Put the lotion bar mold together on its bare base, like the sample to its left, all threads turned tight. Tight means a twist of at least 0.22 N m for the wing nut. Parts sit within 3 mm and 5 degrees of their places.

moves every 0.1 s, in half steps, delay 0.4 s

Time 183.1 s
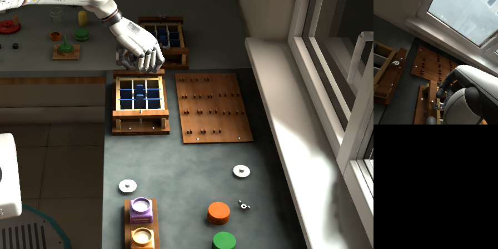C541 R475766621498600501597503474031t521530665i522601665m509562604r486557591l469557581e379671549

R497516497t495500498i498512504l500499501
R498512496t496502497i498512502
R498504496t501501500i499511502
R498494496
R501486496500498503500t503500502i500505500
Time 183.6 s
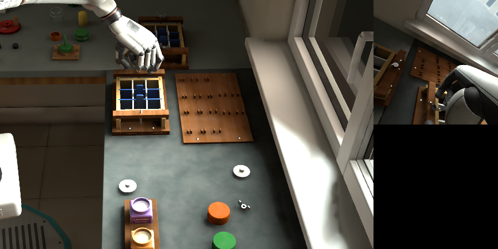C541 R475765621499600501597501474039t520524667i521606670m509562605r486557594l470556584e379671548

R503478497501492501500i501494498
R503480497500480500500i501492497
R504484496499468499500
R505488494500460497500
R508488497501454496500
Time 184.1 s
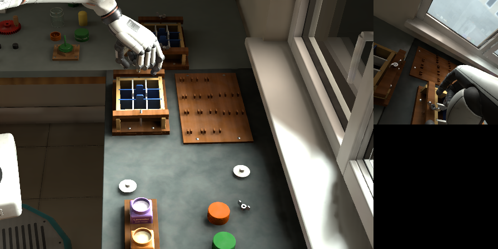C541 R475763621498600500597502476043t521525667i521616671m509562605r486557594l469556584e378671547

R510488498503450497500
R508488500503446497500
R508488500503446497500
R506492503504452496500
R507496504504456496500
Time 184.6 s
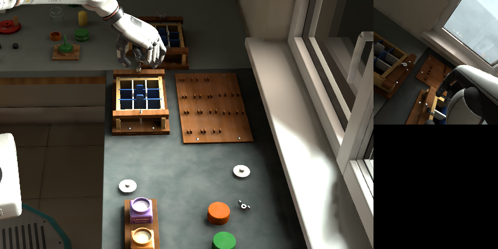C541 R478760621499600499599501516039t521525668i521608669m509562605r486557594l469556584e374669541

R506496505503458497500
R504496504504458498500
R503496506504458498500
R503498508504458498500
R502498510504456498500
